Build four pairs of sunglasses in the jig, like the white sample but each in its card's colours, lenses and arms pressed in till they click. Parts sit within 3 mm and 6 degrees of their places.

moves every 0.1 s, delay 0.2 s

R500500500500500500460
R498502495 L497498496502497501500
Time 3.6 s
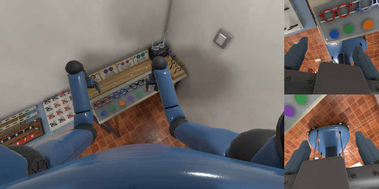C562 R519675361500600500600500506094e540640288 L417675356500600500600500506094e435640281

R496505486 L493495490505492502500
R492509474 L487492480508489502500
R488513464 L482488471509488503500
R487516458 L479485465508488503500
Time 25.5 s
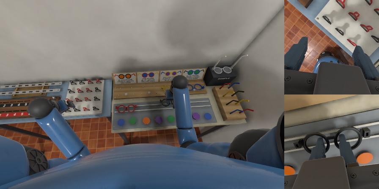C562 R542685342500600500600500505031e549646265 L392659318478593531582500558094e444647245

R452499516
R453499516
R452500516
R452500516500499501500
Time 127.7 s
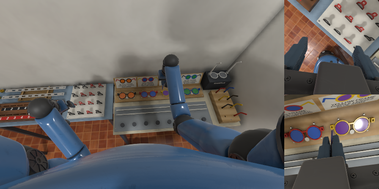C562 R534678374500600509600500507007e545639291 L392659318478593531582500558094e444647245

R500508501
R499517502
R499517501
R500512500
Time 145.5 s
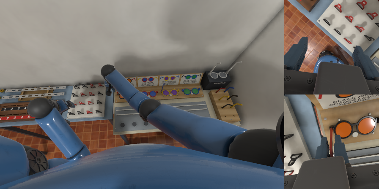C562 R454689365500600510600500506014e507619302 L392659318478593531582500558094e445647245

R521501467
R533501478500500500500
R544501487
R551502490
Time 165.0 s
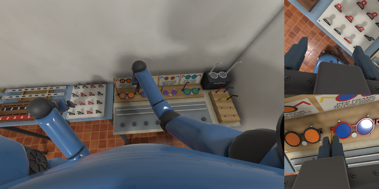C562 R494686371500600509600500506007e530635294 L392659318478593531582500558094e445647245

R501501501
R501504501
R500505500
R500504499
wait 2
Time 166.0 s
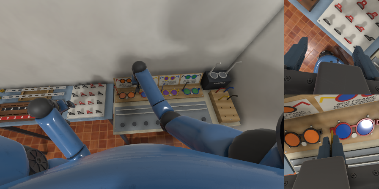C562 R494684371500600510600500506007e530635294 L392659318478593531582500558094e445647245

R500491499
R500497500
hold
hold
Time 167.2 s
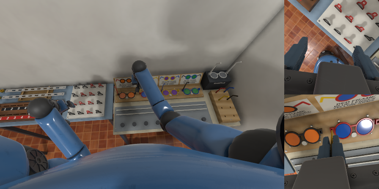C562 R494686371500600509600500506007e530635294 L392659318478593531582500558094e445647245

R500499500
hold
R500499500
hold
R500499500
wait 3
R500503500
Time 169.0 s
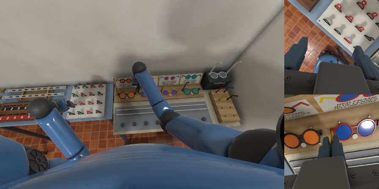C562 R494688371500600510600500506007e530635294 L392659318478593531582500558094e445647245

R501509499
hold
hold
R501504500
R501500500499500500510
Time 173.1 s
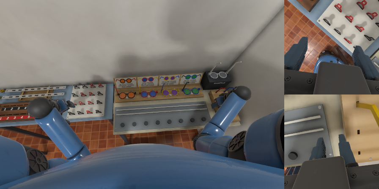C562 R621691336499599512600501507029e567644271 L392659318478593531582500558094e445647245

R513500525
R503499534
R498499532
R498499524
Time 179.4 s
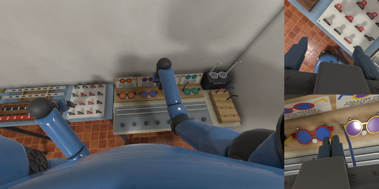C562 R526684373499600509600500506007e543639290 L392659318478593531582500558094e445647245

hold
R500499500
hold
hold
R499502500
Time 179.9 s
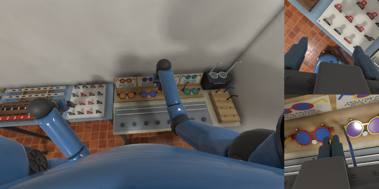C562 R526685373499600509600500506007e543639290 L392659318478593531582500558094e445647245

R499505500
R500505500
hold
hold
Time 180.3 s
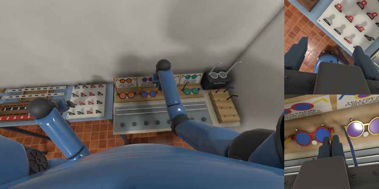C562 R526687373499600509600500506007e543639290 L392659318478593531582500558094e445647245

hold
R500504499
R500507499
R500508499
R500509499
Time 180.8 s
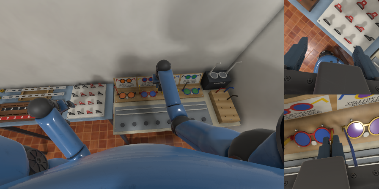C562 R526688373499600509600500506007e543639290 L392659318478593531582500558094e445647245

hold
hold
hold
R500505500
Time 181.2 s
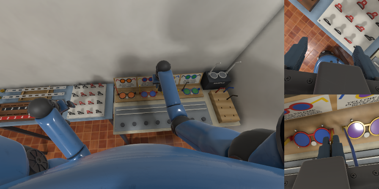C561 R526688374499599510600500506007e543639291 L392659318478593531582500558094e445647246

R500500500499500500510
R500500500500500500507
hold
R500499499
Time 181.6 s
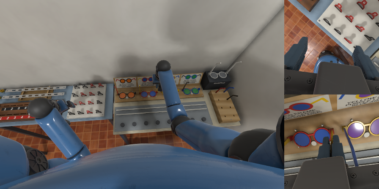C562 R526688374499600509600500506007e543639291 L392659318478593531582500558094e445647245

R500499498
R501499490
R502500479
R504500468
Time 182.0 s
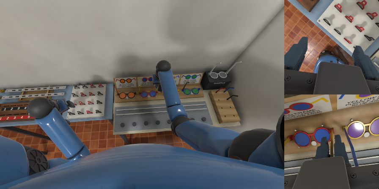C562 R526688373499600510600500506014e543639290 L392659318478593531582500558094e444647245

R509500462500500500515
R521500467
R533501477
R544502485500500500500
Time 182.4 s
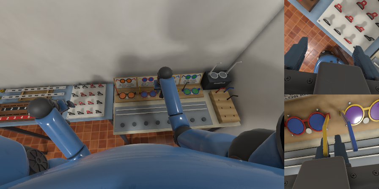C562 R528688360499600510600500506014e545644277 L392659318478593531582500558094e445647245

R551502488
R553502489
R553502489501500499500
R553502489
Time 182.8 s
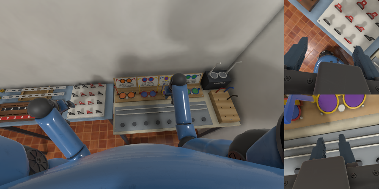C562 R546689352499599510600501506029e550646268 L392659318478593531582500558094e444647245

R552502488
R553501489
R554501490
R554502490
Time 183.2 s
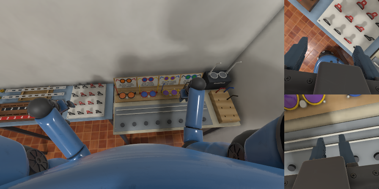C562 R569690347499599511600500506029e553646264 L392659318478593531582500558094e445647245

R553502490
R553502489
R554501490501500499500
R554501490
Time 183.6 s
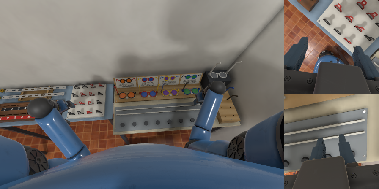C562 R593690342499599511600500506029e556646266 L392659318478593531582500558094e444647245

R554501491
R554501494500500500500
R555500497
R554500500
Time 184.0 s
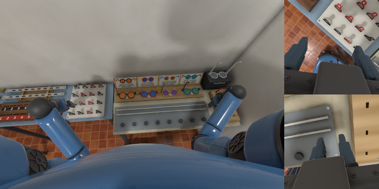C562 R616691337499599512600500506029e565644270 L392659318478593531582500558094e445647245

R552499502
R543499507501500499500
R531499513
R515499525
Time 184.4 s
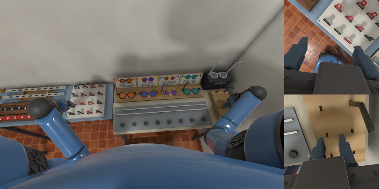C562 R640691336498599512600501507029e579639278 L392659318478593531582500558094e444647245

R504499535
R499499533
R498499524
R499500512
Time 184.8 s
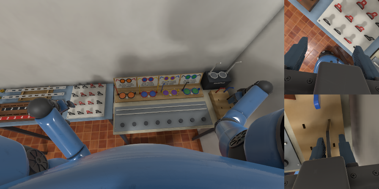C562 R648691347499599513600500507029e588632287 L392659318478593531582500558094e444647245

R499500504
hold
R500499499
R500499499501500500470
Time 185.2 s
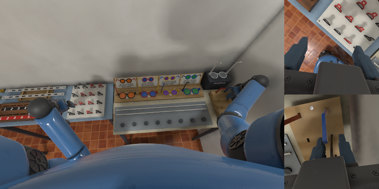C562 R648691353499599513600500507029e590629291 L392659318478593531582500558094e444647245

R500500500
hold
hold
hold
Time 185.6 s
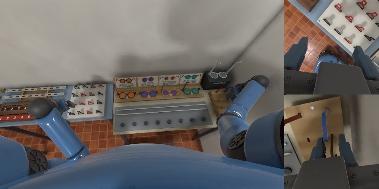C562 R648691353499599514600500507029e590629290 L392659318478593531582500558094e445647245

hold
R500498500
R500492500
R500485499
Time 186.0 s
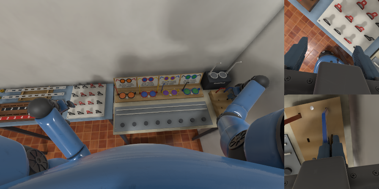C562 R648691353499599514600500507007e590629291 L392659318478593531582500558094e444647245

R500480499
R500478499
R500479499
R498484499
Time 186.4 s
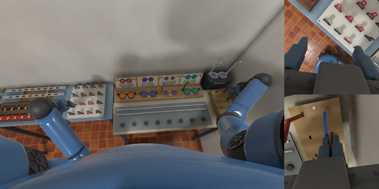C562 R648686353499599514600500507007e590629290 L392659318478593531582500558094e444647245

R487492499499500500500
R472498498
R459500497499500500500
R450500497
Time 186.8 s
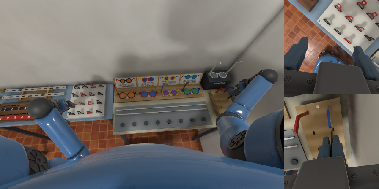C562 R645679353499599513600500507007e588630290 L392659318478593531582500558094e444647245

R447499503499500500500
R448499513
R453500524499500501500
R461501533499500501500
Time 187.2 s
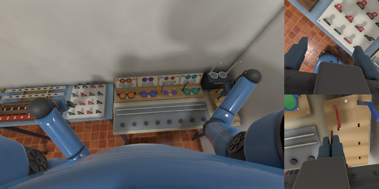C562 R625679352500599512600499507007e576638285 L392659318478593531582500558094e445647245

R475500542499500501500
R486500545
R494499537499500500500
R497499525
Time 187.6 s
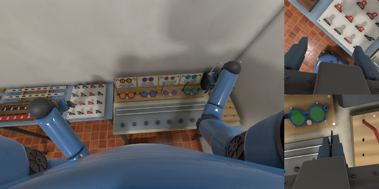C562 R608679366499599510600500506007e571636292 L392659318478593531582500558094e445647245

R499499512
R500499503
hold
hold
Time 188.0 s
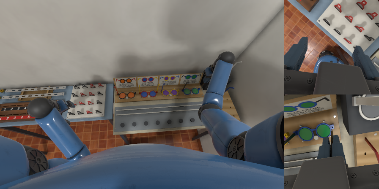C562 R606679378499600509600500506007e573630301 L392659318478593531582500558094e444647245

hold
hold
hold
R501500500
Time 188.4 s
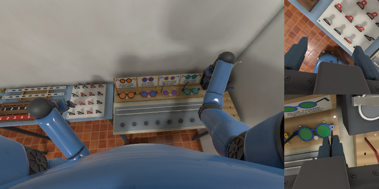C562 R607679378499600509600500506007e573630301 L392659318478593531582500558094e445647245

hold
hold
hold
R500508501
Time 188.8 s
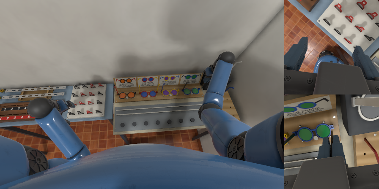C562 R607679378499600509600500506007e573630301 L392659318478593531582500558094e444647245

R500516502
R500516501
R500512500
R500507500
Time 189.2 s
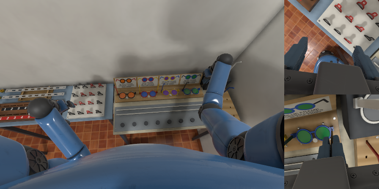C562 R607683379499600509600500506007e573630301 L392659318478593531582500558094e445647245

hold
hold
hold
hold
R500500500
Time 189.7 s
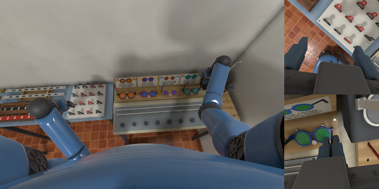C562 R607686379499600509600500506007e573630301 L392659318478593531582500558094e445647245

R499501500
R499504500
R500506499
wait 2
R500500500
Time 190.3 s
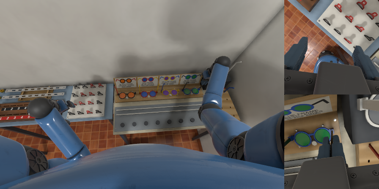C562 R607687379499600509600500506007e573630301 L392659318478593531582500558094e445647245

hold
R500500500
R500504500
R500508500
R500510499
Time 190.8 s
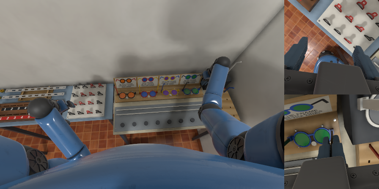C562 R607688379499600509600500506007e573630301 L392659318478593531582500558094e445647245

R500512499
R500513499
hold
hold
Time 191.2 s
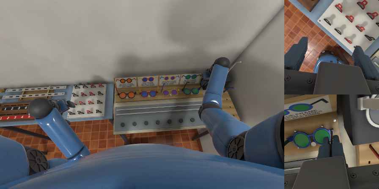C561 R608689380500599510600500506007e574630303 L392659319478593531582500558094e445647246

R499506500
R499501500499500500510
R500500500499500500507
hold
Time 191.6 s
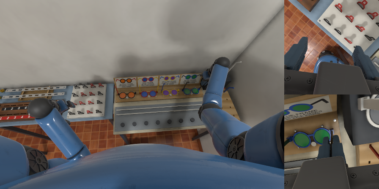C562 R607688379500600509600500506007e573630302 L392659318478593531582500558094e445647245

hold
R500499498501500500500
R500499490
R502500479
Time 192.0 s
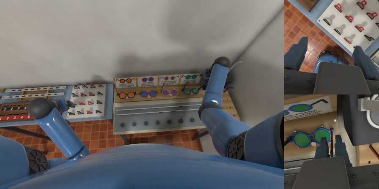C562 R607688379500600509600500506014e573630302 L392659318478593531582500558094e444647245

R504501465501500500500
R508501456501500500515
R518504455
R530506460501500500500
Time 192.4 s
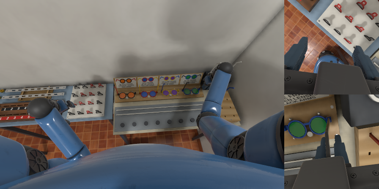C562 R608689367500599510600500506014e571635293 L392659318478593531582500558094e444647245

R539507471
R544506482
R539503496500500500500
R529501509
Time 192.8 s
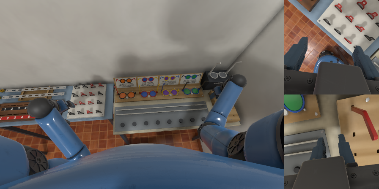C562 R622691352499599512600500506029e572639283 L392659318478593531582500558094e445647245

R514499524501500500500
R503499534
R498499532
R498499524
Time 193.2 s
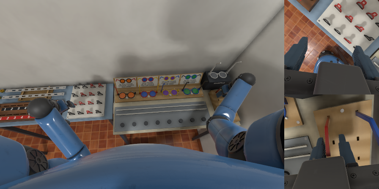C562 R632692358499599513600500507029e580634289 L392659318478593531582500558094e444647245

R499499513501500500500
hold
hold
hold
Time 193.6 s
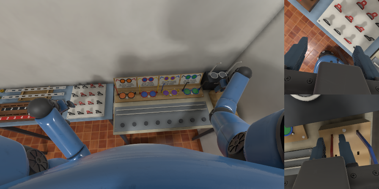C562 R632691367499599513600500507029e583629296 L392659318478593531582500558094e445647245

hold
hold
R500500500500500500470
hold
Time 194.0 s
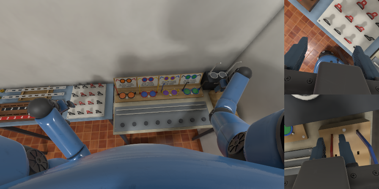C562 R632691367499599514600500507029e583629296 L392659318478593531582500558094e445647245

hold
hold
R500500500
hold
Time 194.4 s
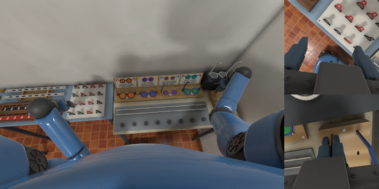C562 R632691367499599514600500507008e583629296 L392659318478593531582500558094e444647245

R500496500
R500489500
R500482499
R500478499
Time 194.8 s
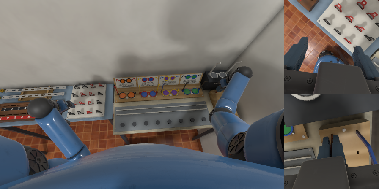C562 R632689367499599514600500507007e583629296 L392659318478593531582500558094e444647245

R500478499
R500481499
R493488499
R481495498
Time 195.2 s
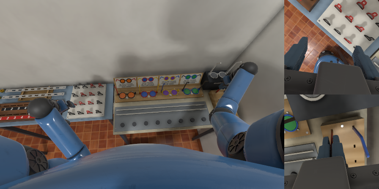C562 R632680367499599514600500507007e583629296 L392659318478593531582500558094e445647245

R467499497
R455500496
R448500496499500500500
R446500495
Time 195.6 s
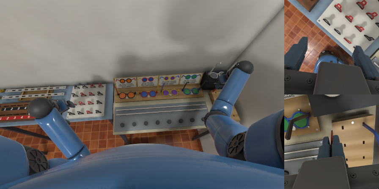C562 R621679366499599514600500506007e578633293 L392659318478593531582500558094e444647245

R447500495
R447500495
R447500495
R447500495
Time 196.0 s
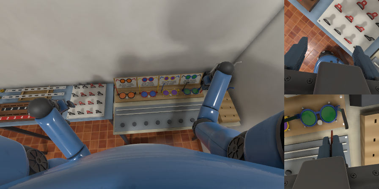C562 R598679364500599513600499506007e567639287 L392659318478593531582500558094e445647245

R447500495499500500500
R447500495
R447500495
R447500496
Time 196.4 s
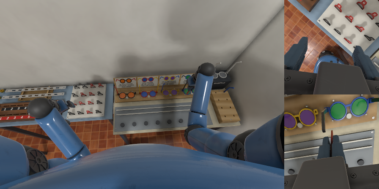C562 R574679362500599512600499506007e557643281 L392659318478593531582500558094e444647245

R447500496
R447500495499500501500
R446500495
R447499495
